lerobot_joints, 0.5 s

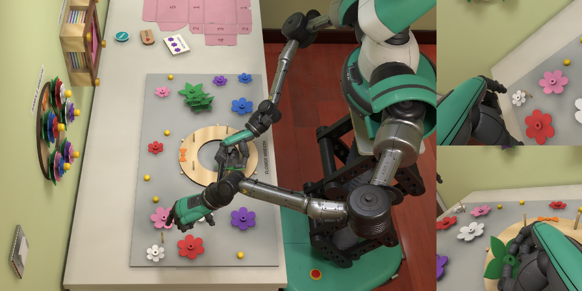R joints 42 33 -83 104 -10 -38 122, 433 87 36, 11 72 -69, 99 -7 9, 8, tips 17 29 106, 18 60 107, 7 43 73, -9 40 64, -22 40 58. L joints 85 70 -95 97 62 -47 39, 553 348 145, 0 1 -100, -100 -1 0, 72, tips 15 12 123, 15 -105 124, 6 -44 75, -10 -40 66, -21 -39 60. Torso joints 328. Base. Camera 521 1194 1491, -3 -64 -77, -100 1 2
{"right_j1.pos": 42.4, "right_j2.pos": 32.8, "right_j3.pos": -83.4, "right_j4.pos": 103.5, "right_j5.pos": -9.9, "right_j6.pos": -37.8, "right_j7.pos": 122.5, "right_grip.pos": 8, "right_thumb_x.pos": 17.2, "right_thumb_y.pos": 29.2, "right_thumb_z.pos": 105.7, "right_index_x.pos": 18.3, "right_index_y.pos": 60.4, "right_index_z.pos": 107.3, "right_middle_x.pos": 6.6, "right_middle_y.pos": 43.3, "right_middle_z.pos": 72.7, "right_ring_x.pos": -9.5, "right_ring_y.pos": 40.3, "right_ring_z.pos": 64.2, "right_little_x.pos": -21.6, "right_little_y.pos": 39.7, "right_little_z.pos": 58.1, "left_j1.pos": 85.0, "left_j2.pos": 69.7, "left_j3.pos": -95.0, "left_j4.pos": 97.1, "left_j5.pos": 62.5, "left_j6.pos": -47.2, "left_j7.pos": 39.5, "left_grip.pos": 75, "left_thumb_x.pos": 15.1, "left_thumb_y.pos": 12.3, "left_thumb_z.pos": 123.0, "left_index_x.pos": 15.1, "left_index_y.pos": -105.5, "left_index_z.pos": 123.7, "left_middle_x.pos": 6.1, "left_middle_y.pos": -43.7, "left_middle_z.pos": 74.6, "left_ring_x.pos": -9.8, "left_ring_y.pos": -40.0, "left_ring_z.pos": 66.2, "left_little_x.pos": -20.9, "left_little_y.pos": -38.7, "left_little_z.pos": 59.8, "t1.pos": 327.7, "forward.pos": 0.0, "left.pos": 0.0, "turn_left.pos": 0.0}

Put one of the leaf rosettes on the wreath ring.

{"right_j1.pos": 42.9, "right_j2.pos": 33.5, "right_j3.pos": -83.3, "right_j4.pos": 104.8, "right_j5.pos": -9.1, "right_j6.pos": -38.3, "right_j7.pos": 122.0, "right_grip.pos": 7, "right_thumb_x.pos": 17.2, "right_thumb_y.pos": 29.5, "right_thumb_z.pos": 105.5, "right_index_x.pos": 18.5, "right_index_y.pos": 59.2, "right_index_z.pos": 106.8, "right_middle_x.pos": 6.6, "right_middle_y.pos": 43.3, "right_middle_z.pos": 70.3, "right_ring_x.pos": -10.5, "right_ring_y.pos": 40.3, "right_ring_z.pos": 62.6, "right_little_x.pos": -20.6, "right_little_y.pos": 39.5, "right_little_z.pos": 56.3, "left_j1.pos": 85.0, "left_j2.pos": 69.7, "left_j3.pos": -95.0, "left_j4.pos": 97.2, "left_j5.pos": 62.4, "left_j6.pos": -47.3, "left_j7.pos": 39.5, "left_grip.pos": 75, "left_thumb_x.pos": 15.1, "left_thumb_y.pos": 12.0, "left_thumb_z.pos": 123.1, "left_index_x.pos": 15.0, "left_index_y.pos": -105.7, "left_index_z.pos": 124.2, "left_middle_x.pos": 6.3, "left_middle_y.pos": -43.2, "left_middle_z.pos": 74.5, "left_ring_x.pos": -9.9, "left_ring_y.pos": -40.1, "left_ring_z.pos": 66.1, "left_little_x.pos": -20.9, "left_little_y.pos": -38.4, "left_little_z.pos": 60.5, "t1.pos": 327.7, "forward.pos": 0.0, "left.pos": -0.1, "turn_left.pos": 0.0}
